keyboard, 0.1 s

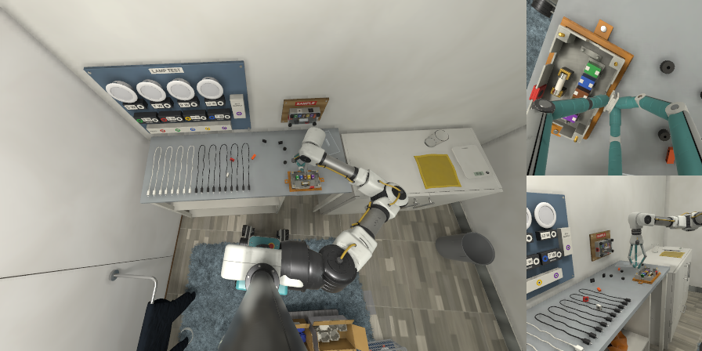R 210 972 406, 1 100 0, -2 0 100, 5, tips 0 -14 199, 6 4 198, -4 4 199. Base. Camera 1042, 0 94 34, 100 0 0

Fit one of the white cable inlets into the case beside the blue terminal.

> a1 f1 x5
